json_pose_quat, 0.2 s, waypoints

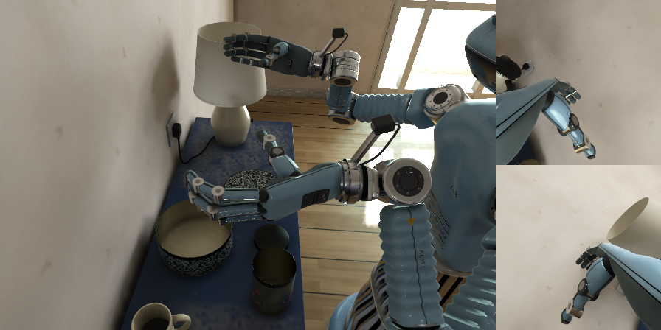R 593 -194 474, 72 69 6, 69 -72 5, 108, tips 16 23 126, 25 155 127, 7 155 127, -11 156 122, -28 156 103. L 588 206 466, 70 -70 11, -71 -69 15, 108, tips 16 -23 126, 25 -155 127, 7 -155 127, -11 -156 122, -28 -156 103. Camera 543 591 776, 4 -77 -64, -100 -7 2
{"right": {"position": [0.593, -0.194, 0.474], "rotation": [0.257, -0.628, -0.271, -0.682], "gripper": 0.108, "thumb": [0.016, 0.023, 0.126], "index": [0.025, 0.155, 0.127], "middle": [0.007, 0.155, 0.127], "ring": [-0.011, 0.156, 0.122], "little": [-0.028, 0.156, 0.103]}, "left": {"position": [0.588, 0.206, 0.466], "rotation": [0.336, 0.635, -0.208, 0.664], "gripper": 0.108, "thumb": [0.016, -0.023, 0.126], "index": [0.025, -0.155, 0.127], "middle": [0.007, -0.155, 0.127], "ring": [-0.011, -0.156, 0.122], "little": [-0.028, -0.156, 0.103]}}

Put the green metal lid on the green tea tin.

{"right": {"position": [0.594, -0.194, 0.474], "index": [0.024, 0.155, 0.127], "middle": [0.006, 0.147, 0.128], "ring": [-0.011, 0.154, 0.123]}}
